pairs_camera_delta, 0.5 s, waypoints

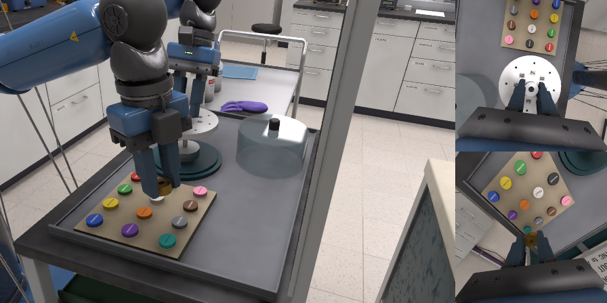R -94 43 517, 5 88 46, 73 -35 59, 26. L -82 -82 720, -16 97 18, -95 -21 25, 26. Base. Camera 417, 6 -87 -50

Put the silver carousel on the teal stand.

R: position x=+0 y=+0 z=+0 grip=-9 | L: position x=-2 y=+15 z=+8 grip=-12 | base forward=+0 left=+0 turn_left=+0.0
